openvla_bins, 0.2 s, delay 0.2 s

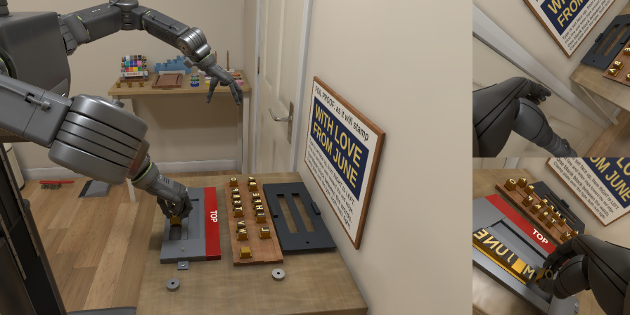R -148 136 803, 0 88 47, 100 -4 9, 15, tips 13 26 104, 20 53 105, 5 54 105, -8 34 48, -18 35 43. L -42 -181 1071, 0 88 47, -99 -8 14, 81, tips 13 10 103, 18 -89 104, 3 -90 105, -11 -90 102, -24 -88 86. Base. Camera 555, 0 -88 -47

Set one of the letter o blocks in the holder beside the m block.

128 135 133 129 130 129 0 128 128 128 128 128 128 128 128 128 128 129 127 128 128 128 128 128 128 128 128 128 255 128 128 128 128 128 128 128 128 128 128 128 128 128 128 128 128 128 128
